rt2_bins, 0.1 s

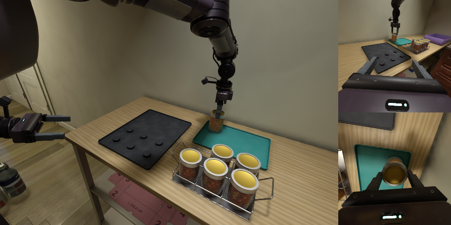R 333 -703 107, 0 0 -100, 85 -53 0, 70. L 248 -62 155, 12 -98 -17, -99 -12 0, 100. Base. Camera -285 -307 476, 85 -20 -48, -22 -98 3

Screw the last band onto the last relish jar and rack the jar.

0 128 128 128 128 128 128 108 128 128 128 128 128 128 23 128 128 128
